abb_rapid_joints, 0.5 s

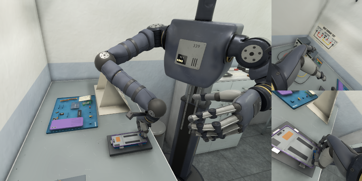R joints 73 10 -111 100 -93 97 34, 334 -57 24, 4 7 -100, -48 -87 -8, 14, tips 17 27 102, 17 70 107, 6 44 75, -10 40 66, -21 39 59. L joints 2 44 13 139 58 -57 83, 469 202 359, 35 -88 -32, -93 -37 -1, 96, tips 15 12 123, 21 -106 124, 4 -106 125, -13 -107 122, -28 -104 102. Torso joints 787. Base. Camera 805 311 555, -67 -60 -45, -69 73 5
T_ROB_R: MoveAbsJ [73.5,9.9,-111.1,100.3,-93.2,97.1,34.1], vmax, fine, tool0;
T_ROB_R: g_MoveTo 14.5;
T_ROB_R: Set_thumb [16.8,27.2,101.7];
T_ROB_R: Set_index [17.0,69.8,107.4];
T_ROB_R: Set_middle [6.3,43.6,74.6];
T_ROB_R: Set_ring [-10.0,40.1,65.8];
T_ROB_R: Set_little [-21.5,38.9,59.3];
T_ROB_L: MoveAbsJ [2.5,44.2,12.6,139.3,58.2,-56.8,82.7], vmax, fine, tool0;
T_ROB_L: g_MoveTo 96.0;
T_ROB_L: Set_thumb [15.1,12.0,123.1];
T_ROB_L: Set_index [21.1,-105.6,124.2];
T_ROB_L: Set_middle [4.0,-106.2,125.3];
T_ROB_L: Set_ring [-12.6,-106.9,121.5];
T_ROB_L: Set_little [-28.1,-104.4,102.2];
Set_torso [786.9];
Set_base [0.0,0.0,0.0];

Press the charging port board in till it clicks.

T_ROB_R: MoveAbsJ [72.6,9.2,-112.1,98.5,-92.9,97.5,33.3], vmax, fine, tool0;
T_ROB_R: g_MoveTo 22.3;
T_ROB_R: Set_thumb [16.7,18.9,112.0];
T_ROB_R: Set_index [17.0,70.1,107.6];
T_ROB_R: Set_middle [6.3,43.8,74.3];
T_ROB_R: Set_ring [-10.0,40.1,65.6];
T_ROB_R: Set_little [-21.2,38.9,59.3];
T_ROB_L: MoveAbsJ [3.4,44.4,12.1,138.9,58.2,-57.1,83.0], vmax, fine, tool0;
Set_torso [785.3];
